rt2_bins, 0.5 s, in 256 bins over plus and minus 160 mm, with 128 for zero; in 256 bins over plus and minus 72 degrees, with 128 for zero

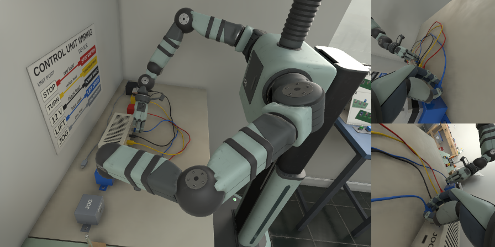R 505 -81 37, 19 7 -98, -12 99 4, 9, tips 14 29 104, 20 50 105, 5 52 106, -8 36 47. L 506 167 36, 21 -7 -98, 17 99 -4, 9, tips 15 -30 104, 21 -50 105, 6 -52 106, -8 -37 46. Base. Camera 339 645 660, -3 -79 -61, -99 -5 11

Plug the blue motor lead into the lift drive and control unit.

0 132 127 127 128 128 128 255 128 129 128 128 128 128 128 127 128 128 128 128 131 129 129 128 128 128 255 128 128 128 128 128 128 128 128 128 128 128 128 128 128 128
